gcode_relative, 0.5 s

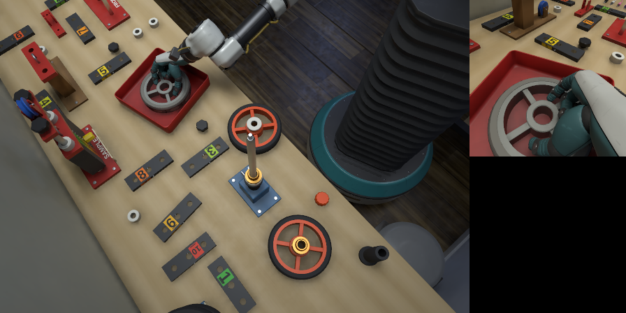R 446 -681 809, 51 -5 -86, -9 -100 0, 40, tips 16 9 124, 15 84 125, 6 44 68, -10 41 58, -22 41 53. Base. Camera 803 -179 1626, -28 -23 -93, -47 88 -8

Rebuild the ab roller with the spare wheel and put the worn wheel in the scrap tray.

G91 G1 X0.0 Y-0.4 Z46.6 A0.0 B0.0 C0.0 S38.3
M100 (thumb) -0.2 1.2 -0.1
M100 (index) 0.2 -1.1 0.1
M100 (middle) 0.0 0.1 2.9
M100 (ring) 0.2 -0.7 3.1
M100 (little) 0.7 -1.7 3.1
